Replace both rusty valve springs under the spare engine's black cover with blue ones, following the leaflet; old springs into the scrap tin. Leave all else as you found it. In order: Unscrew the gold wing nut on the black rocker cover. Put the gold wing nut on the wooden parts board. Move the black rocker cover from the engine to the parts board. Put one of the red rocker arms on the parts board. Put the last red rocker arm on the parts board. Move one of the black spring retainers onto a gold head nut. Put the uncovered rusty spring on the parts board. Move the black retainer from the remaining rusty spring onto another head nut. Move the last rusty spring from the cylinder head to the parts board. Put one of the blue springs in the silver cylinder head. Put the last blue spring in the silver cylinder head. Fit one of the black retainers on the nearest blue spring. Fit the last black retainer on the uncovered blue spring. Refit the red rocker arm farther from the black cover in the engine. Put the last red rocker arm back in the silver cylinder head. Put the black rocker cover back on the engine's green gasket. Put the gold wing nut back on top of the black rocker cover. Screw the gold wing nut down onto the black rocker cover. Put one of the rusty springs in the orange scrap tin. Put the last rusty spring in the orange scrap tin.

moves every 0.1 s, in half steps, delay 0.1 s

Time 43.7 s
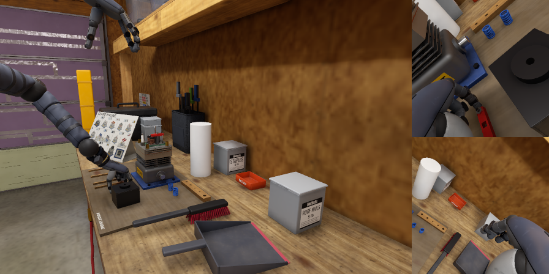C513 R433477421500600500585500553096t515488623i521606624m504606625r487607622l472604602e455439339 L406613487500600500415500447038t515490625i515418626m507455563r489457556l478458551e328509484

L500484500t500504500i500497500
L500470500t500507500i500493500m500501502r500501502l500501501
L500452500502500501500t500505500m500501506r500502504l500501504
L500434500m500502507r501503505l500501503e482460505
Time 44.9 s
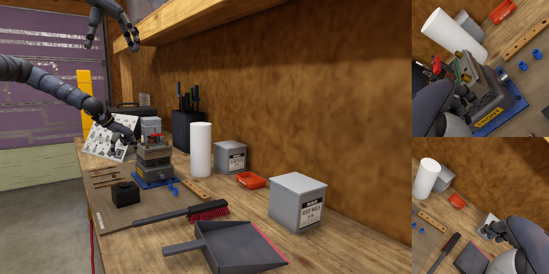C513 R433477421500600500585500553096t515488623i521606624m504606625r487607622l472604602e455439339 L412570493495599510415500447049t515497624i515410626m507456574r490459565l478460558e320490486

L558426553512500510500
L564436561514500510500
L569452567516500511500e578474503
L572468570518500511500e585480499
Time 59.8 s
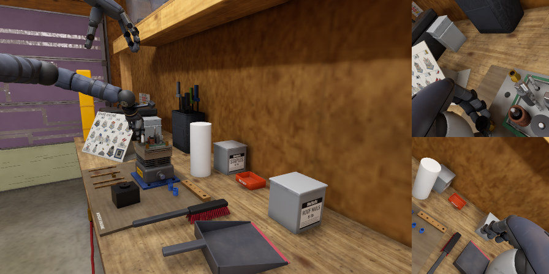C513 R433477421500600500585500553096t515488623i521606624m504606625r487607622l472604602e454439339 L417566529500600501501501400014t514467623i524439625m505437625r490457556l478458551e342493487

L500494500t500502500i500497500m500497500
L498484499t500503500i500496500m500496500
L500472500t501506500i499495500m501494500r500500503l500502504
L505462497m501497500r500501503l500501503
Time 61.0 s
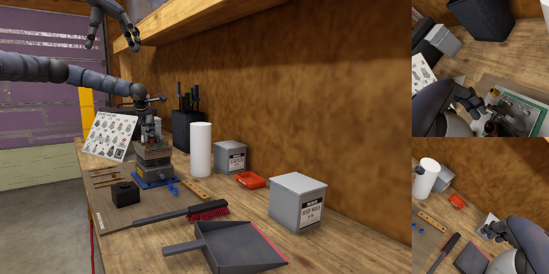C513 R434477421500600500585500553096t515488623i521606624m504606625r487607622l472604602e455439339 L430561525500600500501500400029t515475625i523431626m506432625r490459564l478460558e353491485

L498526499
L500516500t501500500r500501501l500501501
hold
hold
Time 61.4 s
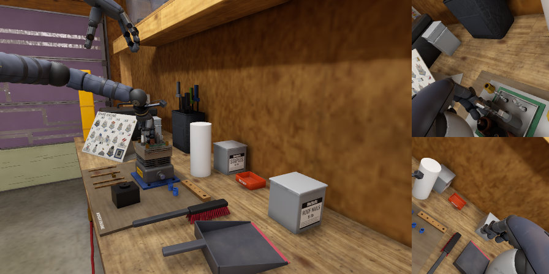C513 R433477421500600500585500553096t515488623i521606624m504606625r487607622l472604602e455439339 L430565526500600500501500400029t515475625i523431626m506432625r490460566l479461559e354494485

hold
hold
hold
hold
hold
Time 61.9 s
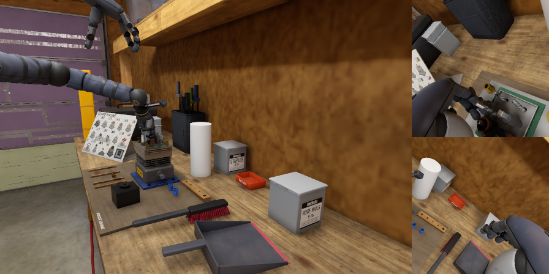C513 R433477421500600500585500553096t515488623i521606624m504606625r487607622l472604602e455439339 L430565526500600500501500400028t514475625i523431626m506432625r490460566l478461560e354494485

Lt501500500
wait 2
Lt501494500i500506500m500505500
hold
Lt500494500i500506500m500505500
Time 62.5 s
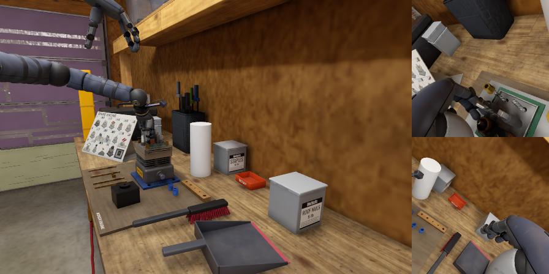C513 R433477421500600500585500553096t515488623i521606624m504606625r487607622l472604602e455439339 L430565526500600501501501400026t515474625i523433626m506433625r490460566l478461560e354494485

Lt500495500i500506500m500505500
Lt501500500i500501500m500502500
Lt501495498i500503499m500501499
Lt502490497i499504498m500503498r500499498l501499498
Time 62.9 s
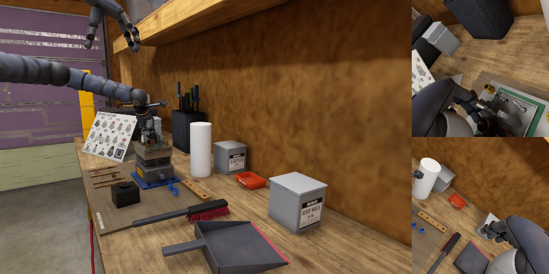C513 R433477421500600500585500553096t515488623i521606624m504606625r487607622l472604602e455439339 L430565526500600501501501400018t514470625i524438626m506437626r490460566l478461560e354494485

Lt502487496i499506498m500505498r500500497
L501492498t501490497i499505498m500504498r500500497l501500497
L501480498t501493498i499504499m500503499r500500497l500500498
L500462500r500500497l500500498
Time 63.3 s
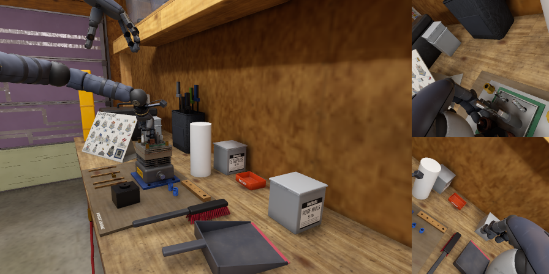C513 R433477421500600500585500553096t515488623i521606624m504606625r487607622l472604602e455439339 L430565525500600501501501400016t515468624i524438626m507437625r490460563l479460557e354494485

L500444500r500500497l500500498
L501428498r500500497l501499498e489466503
L501414496e491462502
L505418491500502500500r500499498l500499498e496466501
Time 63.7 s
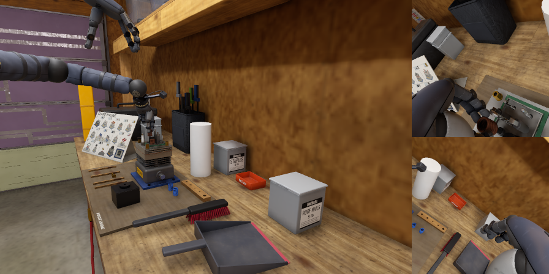C513 R433477421500600500585500553096t515488623i521606624m504606625r487607622l472604602e455439339 L431554525500600501501501400016t515469624i523438626m507437625r490460560l479460555e352489486

L516442480499506502500
L530472465499508502500
L546502446500508500500r499499499l500499498
L555526434500506500500
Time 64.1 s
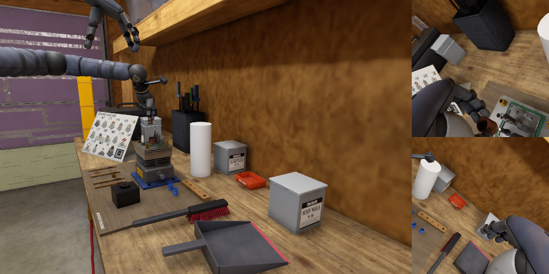C513 R433477421500600500585500553096t515488623i521606624m504606625r487607622l472604602e455439339 L434541521500600500497500400016t515469624i523438626m507437625r490459558l479459553e353484485

L560546427500508500500e554514486
L560558427500508500500t500493499r500499499e557516482
L557564431498506499500
L554570432498506499500
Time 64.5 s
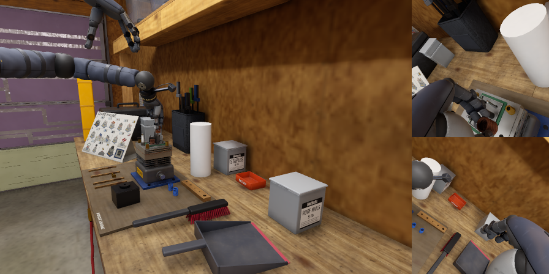C513 R433477421500600500585500553096t515488623i521606624m504606625r487607622l472604602e455439339 L448551504500600501491501400017t515469624i523438626m507437625r490458557l478458551e367489481

L554572434500506500500
L551574435500506500500
L551576437501506498500
L550578439501506498500e557540458
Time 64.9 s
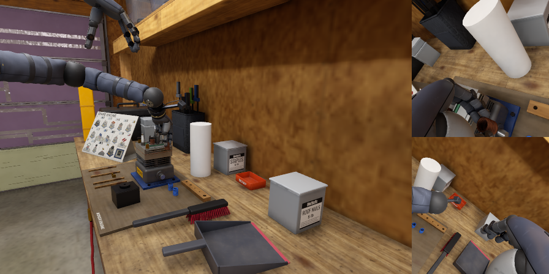C513 R433477421500600500585500553096t515488623i521606624m504606625r487607622l472604602e455439339 L457565492499600500488500401017t515469625i523438626m507437625r490458556l478458551e377495476

L549578441500506500500
L547580442500506500500t500491497i500506498m499504498
L545584444500506500500t500490497
L542584447501506498500t500489497i499506498m500505498r500499499
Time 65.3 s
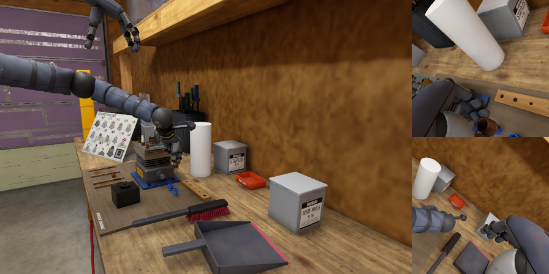C513 R433477421500600500585500553096t515488623i521606624m504606625r487607622l472604602e455439339 L468583479499600500483500401016t515469625i524438626m506437625r490458556l478458551e389505465

L538582452501506498500
L532576461502506499500
L520562474502506499500e526536445
L510548488
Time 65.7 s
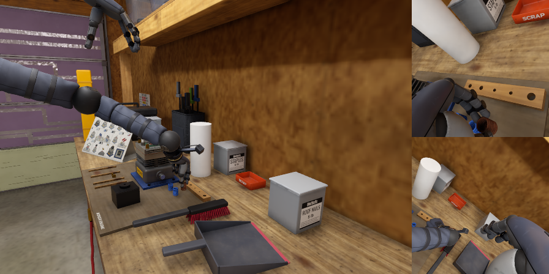C513 R433477421500600500585500553096t515488623i521606624m504606625r487607622l472604602e455439339 L476600469500600500479500402016t514468624i524439625m506437625r490457556l478458551e398518450

L502536499500502500500
L498524499t501491498i499505499m500504499
L498510501t501493498i499504499m500503499
L499502502501500498500
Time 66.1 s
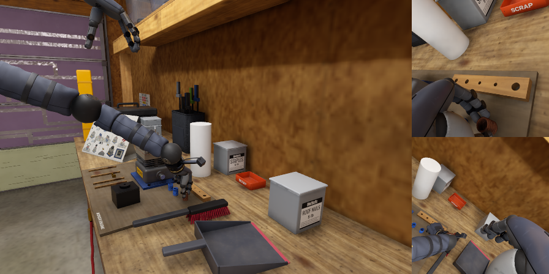C513 R433477421500600500585500553096t515488623i521606624m504606625r487607622l472604602e455439339 L477609467499600500477500403016t514468624i524438626m507437625r490457556l478458551e400523443

hold
hold
L500498500t500496499i500502499m500502499
Lt500499500i500501500m500501500
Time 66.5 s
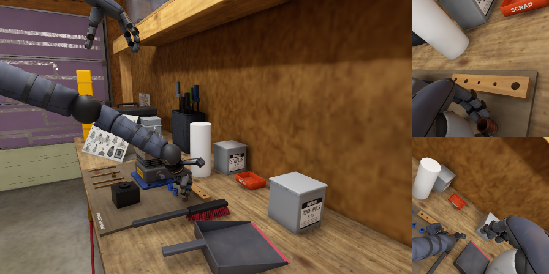C513 R433477421500600500585500553096t515488623i521606624m504606625r487607622l472604602e455439339 L477609467500600500477500403016t515469624i524438626m507437625r490457556l478458551e400523443

L502496501t500501500i500499500m500499500
L500494500t500502500i500497500m500497500
L500484500t500504500i500496500m500496500
L499472502500498500500t500504500i500495500m500495500r500501502l500501501
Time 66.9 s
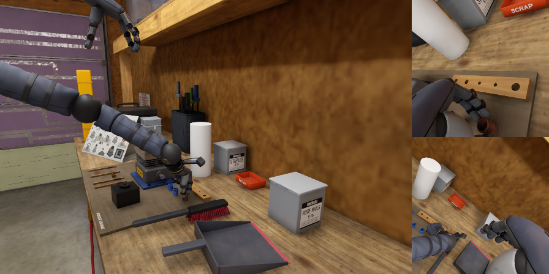C513 R433477421500600500585500553096t515488623i521606624m504606625r487607622l472604602e455439339 L477608467500600500477500403022t514472625i524435626m507434625r490457556l478458551e400522445

L494460507500492500500m500498500r500502504l500502504
L487452511500484500500m500499500r500503505l501503504
L478438527500480500500r500501506l501501505
L468428539499478502500e477452552
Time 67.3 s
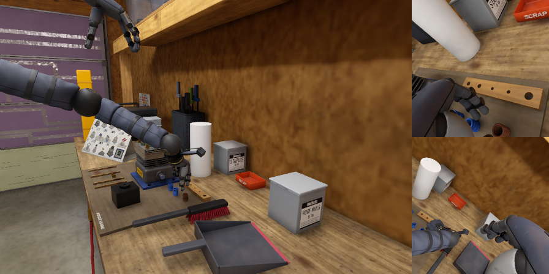C513 R433477421500600500585500553096t515488623i521606624m504606625r487607622l472604602e455439339 L476599469500600501485501401028t514474625i524432626m507432625r490460561l479461555e398518449

L460422549499476502500r500500504l500500503e474448555
L455422552498476499500t501500500e466452557
L452424555498478499500l500500502e460454555
L451428557499480502500r500500501
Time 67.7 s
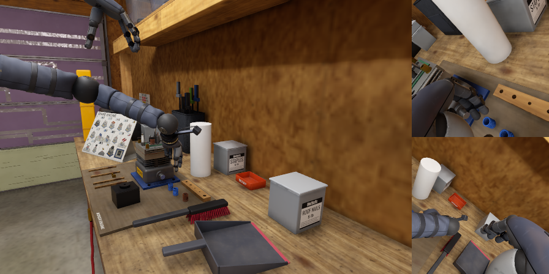C513 R433477421500600500585500553096t515488623i521606624m504606625r487607622l472604602e455439339 L466580481501600500504500400028t515474625i524432626m507432625r490460565l478461559e390505464

L451430557499480502500
L451430557499478502500
L451430559499478502500
L448434560500478500500e460462531
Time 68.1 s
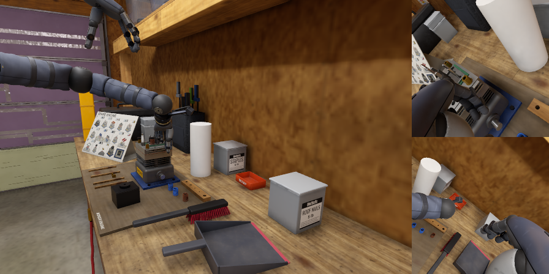C513 R433477421500600500585500553096t515488623i521606624m504606625r487607622l472604602e455439339 L457567492500600500518500402028t515474625i524432626m507432625r490460566l478461559e384499471

L445436564500478500500e461462529
L445438564499478502500
L445444564499476502500
L447448564500472500500
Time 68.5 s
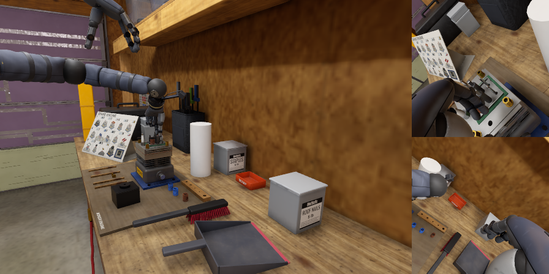C513 R433477421500600500585500553096t515488623i521606624m504606625r487607622l472604602e455439339 L445554506500600500534500406028t515474625i524432626m507432625r490460566l478461559e375492477

L454466556500472500500
L463482544500474500500
L478500527500480500500
L488512513501486502500
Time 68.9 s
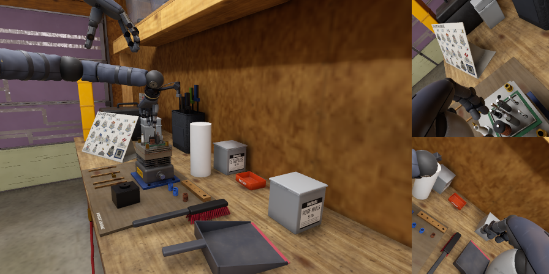C513 R433477421500600500585500553096t515488623i521606624m504606625r487607622l472604602e455439339 L436547517500600500552500414028t515474625i524432626m507432625r490460566l478461559e370489480

hold
L501504498500498500500
L501500498
hold
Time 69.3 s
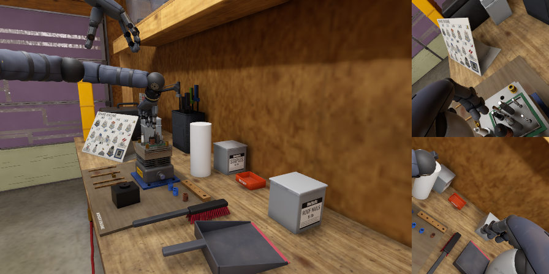C513 R433477421500600500585500553096t515488623i521606624m504606625r487607622l472604602e455439339 L435549518500600500555500417028t515474625i524432626m507432625r490460566l478461559e371490479

L500502500
L502518501
L502536501e509508496
L502546499e505512495
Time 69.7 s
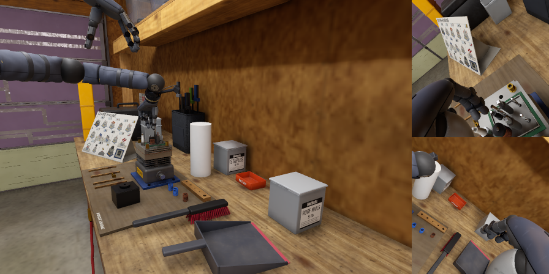C513 R433477421500600500585500553096t515488623i521606624m504606625r487607622l472604602e455439339 L435552518500600500555500417028t515474625i524432626m507432625r490460566l478461559e371491479

L501550498
L498548499
L499538502
L500522500
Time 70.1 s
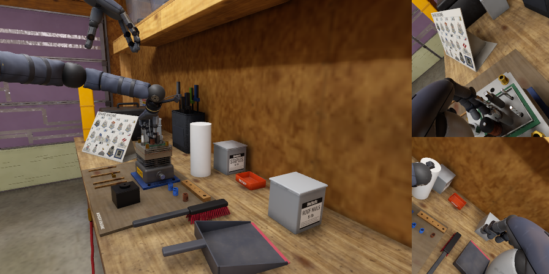C513 R433477421500600500585500553096t515488623i521606624m504606625r487607622l472604602e455439339 L435563518500600500555500417028t515474625i524432626m507432625r490460566l478461559e373496478

hold
hold
hold
Lt500495500i500505500m500504500
Lt500494500i500506500m500505500
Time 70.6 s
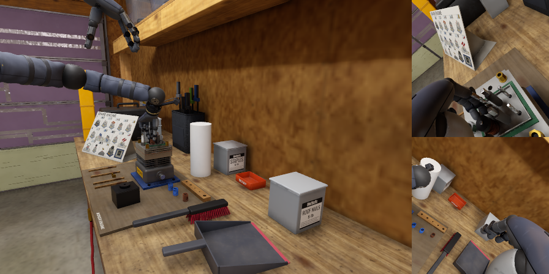C513 R433477421500600500585500553096t515488623i521606624m504606625r487607622l472604602e455439339 L435564518500600500556500417028t515474625i524432626m506432625r490460566l478461559e373497478

Li500506500m500505500
Lt500495500i500506500m500505500
Lt500495500i500501500m500499500
Lt501487495i498508497m500506497r500500499l501500499
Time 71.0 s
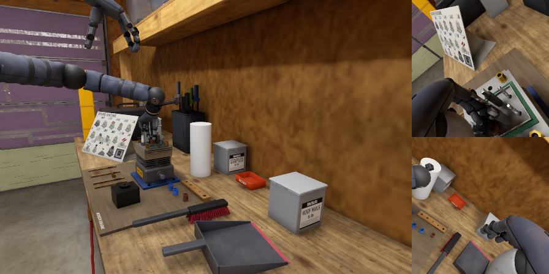C513 R433477421500600500585500553096t515488623i521606624m504606625r487607622l472604602e455439339 L435563518500600500556500417017t515469625i524438626m506437626r490460566l478461559e373497478

Lt503474489i497514494m499512494r500500497l501500497
Lt503474489i497515494m499513494
Li498515495m500513495r500500497l500500497
L499496498r500500497
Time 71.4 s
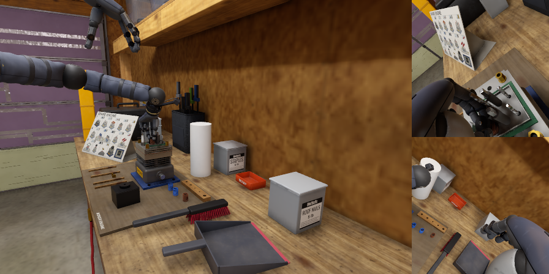C513 R433477421500600500585500553096t515488623i521606624m504606625r487607622l472604602e455439339 L435564518500600500555500417013t516466624i524438625m505437624r490460563l479461557e373497478

L501494498t502475490l500500498
L501492498t501472488i497517494m499514494r500500497l501499498
L501490498t502468485i496518493m499516493l501499498
L501488498t502465482i495520491m499518491r500499497l500499498
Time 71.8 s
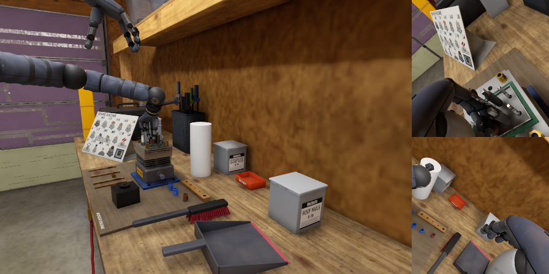C513 R433477421500600500585500553096t515488623i521606624m504606625r487607622l472604602e455439339 L435563518500600500556500417013t517466624i525439626m506438625r490460560l479460554e373496478

L501482498i496519492l500500498
L501468498l500499498
L497466495t501468485i497516494m498517492r499499498
L497470487t501476490i496511496m498514494l500499499
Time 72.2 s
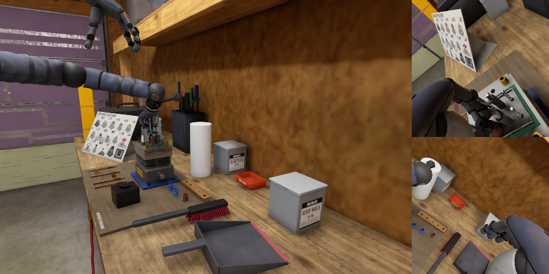C513 R433477421500600500585500553096t515488623i521606624m504606625r487607622l472604602e455439339 L435559518500600500555500417012t516466624i525441625m508437625r490459557l479459551e373495478

L496480476i497511496r500499499
L491500456r500498499
L490520439
L490534447
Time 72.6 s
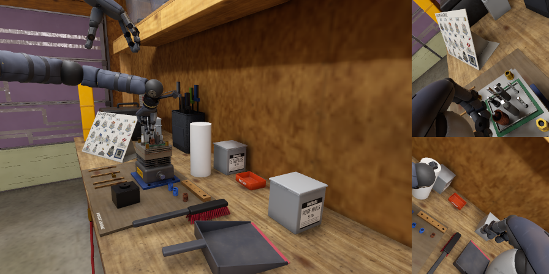C513 R433477421500600500585500553096t515488623i521606624m504606625r487607622l472604602e455439339 L434557511500600500555500417012t515466624i524440625m506437625r490457556l478458551e370493480

L494542469e502514499
L497542487m499515493
L501534496
L500520500
